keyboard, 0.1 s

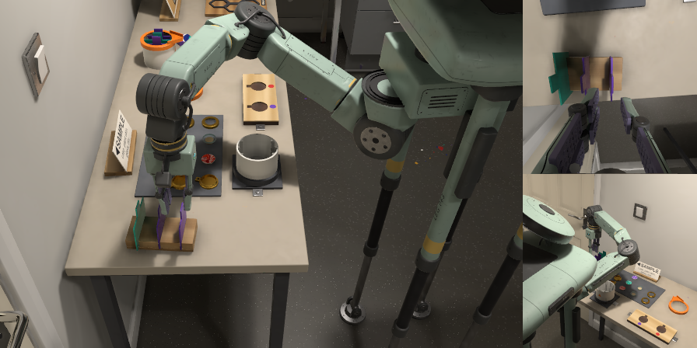R -146 748 713, 0 100 0, 100 0 -4, 28. Base. Camera 886, 2 69 73, 100 -2 0

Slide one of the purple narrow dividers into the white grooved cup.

> f4 w5 x3
